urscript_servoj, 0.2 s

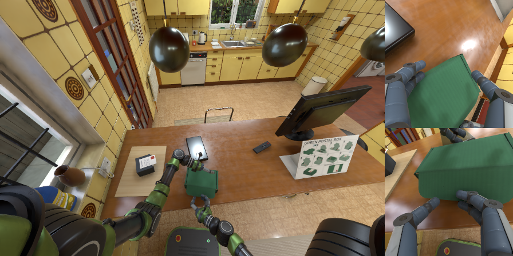R joints -42 -34 98 117 -17 -4, 332 -21 52, 81 25 -53, 19 -97 -17, 32, tips 0 -26 145, 12 22 145, -12 24 146. L joints -13 10 74 73 -90 53, 503 -69 103, 17 -64 -75, -59 -68 44, 87, tips 0 52 146, 12 -51 147, -12 -54 147. Torso joints 763. Base. Camera 111 4 939, 68 4 -74, 6 -100 0
servoj([-0.7375, -0.5901, 1.7059, 2.0499, -0.3039, -0.0655]) # right
rq_move(191) # right
set_thumb([0.000, -0.026, 0.145]) # right
set_index([0.012, 0.022, 0.145]) # right
set_middle([-0.012, 0.024, 0.146]) # right
servoj([-0.2296, 0.1717, 1.2980, 1.2712, -1.5753, 0.9252]) # left
rq_move(79) # left
set_thumb([0.000, 0.052, 0.146]) # left
set_index([0.012, -0.051, 0.147]) # left
set_middle([-0.012, -0.054, 0.147]) # left
set_torso([0.763])
set_base([0.000, 0.000, 0.0000])

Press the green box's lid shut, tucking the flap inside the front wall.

servoj([-0.7574, -0.5803, 1.6715, 2.3571, -0.3176, -0.4511]) # right
rq_move(184) # right
set_thumb([0.000, -0.025, 0.145]) # right
set_index([0.012, 0.028, 0.148]) # right
set_middle([-0.012, 0.024, 0.147]) # right
servoj([-0.2300, 0.1689, 1.3002, 1.2723, -1.5741, 0.9300]) # left
rq_move(83) # left
set_middle([-0.012, -0.050, 0.147]) # left
set_base([0.000, 0.000, 0.0001])
